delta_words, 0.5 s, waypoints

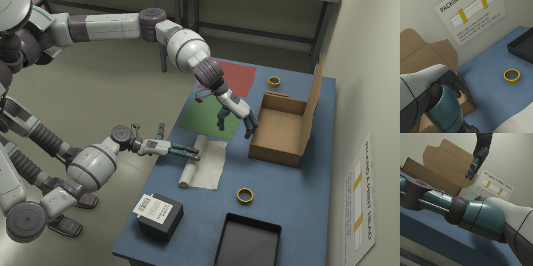R -99 1119 863, 55 83 -9, 79 -55 -27, 119, tips 154 1 39, 38 177 120, 6 189 125. L 127 931 872, 0 100 -1, -94 0 34, 80, tips 21 -8 153, 30 -108 155, 6 -108 155. Base. Camera 1939, 0 74 68, 100 0 0

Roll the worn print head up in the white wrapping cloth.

R left 10 down 10 away 2 tipaway 0t500500499i500500500m500500500 L right 2 ccw 3 open 1t500500500i500500500m500501500 B500500500
